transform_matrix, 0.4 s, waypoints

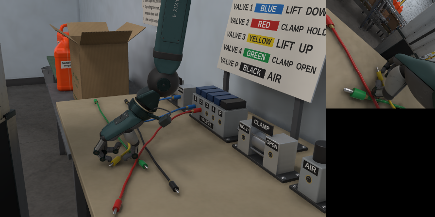R 272 14 4, -3 10 -99, -97 -25 0, 14, tips 17 26 106, 17 68 108, 6 44 74. Base. Camera 444 -746 406, -7 95 -32, 100 8 1
matrix: 0.245 -0.969 -0.029 0.272 -0.963 -0.247 0.105 0.014 -0.109 0.002 -0.994 0.004; gripper: 0.014; thumb: 0.017 0.026 0.106; index: 0.017 0.068 0.108; middle: 0.006 0.044 0.074
base: 0.000 0.000 0.000

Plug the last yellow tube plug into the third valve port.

matrix: 0.225 -0.974 -0.022 0.280 -0.968 -0.226 0.106 0.010 -0.108 -0.003 -0.994 0.004; gripper: 0.015; index: 0.017 0.067 0.107; middle: 0.006 0.043 0.074
